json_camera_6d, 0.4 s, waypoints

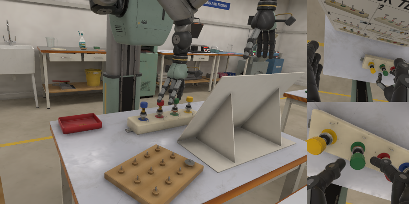R 93 -15 885, -7 95 31, -51 23 -83, 43, tips 0 -31 145, 23 104 128, 0 30 147, -23 104 128. L 376 -174 783, -7 95 31, -76 15 -63, 126, tips 0 76 145, 23 -74 147, 0 -74 147, -23 -74 147. Base. Camera 357, 7 -95 -30
{"right": {"position": [0.093, -0.015, 0.885], "rotation": [0.859, 0.211, -0.467, -0.508, 0.235, -0.829], "gripper": 0.043, "thumb": [0.000, -0.031, 0.145], "index": [0.023, 0.104, 0.128], "middle": [0.000, 0.030, 0.147], "ring": [-0.023, 0.104, 0.128]}, "left": {"position": [0.376, -0.174, 0.783], "rotation": [0.646, 0.278, -0.711, -0.760, 0.146, -0.634], "gripper": 0.126, "thumb": [0.000, 0.076, 0.145], "index": [0.023, -0.074, 0.147], "middle": [0.000, -0.074, 0.147], "ring": [-0.023, -0.074, 0.147]}, "base": [0.000, 0.000, 0.000]}

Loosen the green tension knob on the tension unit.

{"right": {"position": [0.091, -0.015, 0.884], "rotation": [0.171, 0.314, -0.934, -0.983, -0.011, -0.183], "gripper": 0.042, "thumb": [0.000, -0.032, 0.145], "index": [0.023, 0.104, 0.129], "middle": [0.000, 0.029, 0.147], "ring": [-0.023, 0.104, 0.129]}, "left": {"position": [0.376, -0.174, 0.783], "rotation": [0.646, 0.277, -0.711, -0.760, 0.146, -0.634], "gripper": 0.126, "thumb": [0.000, 0.076, 0.145], "index": [0.023, -0.074, 0.147], "middle": [0.000, -0.074, 0.147], "ring": [-0.023, -0.074, 0.147]}, "base": [0.000, 0.000, 0.000]}
